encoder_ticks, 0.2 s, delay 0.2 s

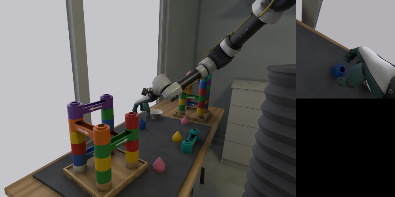R joints -24 50 82 9 -51 89, 266 -631 68, 1 0 -100, 35 -94 0, 56, tips 15 11 124, 23 82 125, 6 82 125, -10 40 66, -21 39 59. Torso joints 457. Base. Camera 684 107 410, -51 -82 -27, -85 52 2
1771,2613,2984,2146,1468,3058,56,15,11,124,23,82,125,6,82,125,-10,40,66,-21,39,59,457,0,0,2048

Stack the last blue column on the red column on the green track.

1822,2558,2919,2110,1491,3016,56,15,11,124,23,82,126,6,82,125,-10,40,66,-21,39,59,457,0,0,2048
